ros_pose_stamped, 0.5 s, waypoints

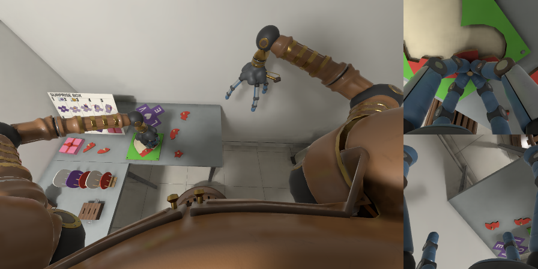R 611 -371 1129, 0 0 -100, 0 100 0, 195, tips 0 -110 179, 109 0 179, 0 109 179, -109 0 179. L 561 242 839, -1 0 -100, 97 -22 -1, 8, tips 0 13 179, 15 0 179, 0 -14 179, -13 0 179. Base. Camera 102 -14 1686, 47 -9 -88, -19 -98 0
right_pose: {position: {x: 0.6107, y: -0.3712, z: 1.1293}, orientation: {x: 0.000, y: -1.000, z: -0.001, w: 0.001}}
right_gripper: {position: 0.1954}
right_thumb: {thumb_x: 0.0000, thumb_y: -0.1096, thumb_z: 0.1789}
right_index: {index_x: 0.1094, index_y: 0.0000, index_z: 0.1790}
right_middle: {middle_x: 0.0000, middle_y: 0.1094, middle_z: 0.1790}
right_ring: {ring_x: -0.1094, ring_y: 0.0000, ring_z: 0.1790}
left_pose: {position: {x: 0.5607, y: 0.2417, z: 0.8390}, orientation: {x: -0.782, y: -0.623, z: 0.003, w: 0.002}}
left_gripper: {position: 0.0075}
left_thumb: {thumb_x: 0.0000, thumb_y: 0.0128, thumb_z: 0.1786}
left_index: {index_x: 0.0145, index_y: -0.0003, index_z: 0.1786}
left_middle: {middle_x: 0.0004, middle_y: -0.0143, middle_z: 0.1790}
left_ring: {ring_x: -0.0130, ring_y: 0.0000, ring_z: 0.1786}
base: {forward: 0.0000, left: 0.0000, turn_left: 0.000}

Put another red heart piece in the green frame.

right_pose: {position: {x: 0.6107, y: -0.3713, z: 1.1293}, orientation: {x: 0.000, y: -1.000, z: 0.000, w: 0.001}}
left_pose: {position: {x: 0.5578, y: 0.2418, z: 0.8314}, orientation: {x: -0.782, y: -0.623, z: 0.002, w: 0.001}}
left_gripper: {position: 0.0000}
left_thumb: {thumb_x: 0.0000, thumb_y: 0.0079, thumb_z: 0.1761}
left_index: {index_x: 0.0084, index_y: -0.0009, index_z: 0.1755}
left_middle: {middle_x: 0.0004, middle_y: -0.0064, middle_z: 0.1745}
left_ring: {ring_x: -0.0054, ring_y: 0.0004, ring_z: 0.1745}
base: {forward: 0.0001, left: 0.0001, turn_left: 0.000}
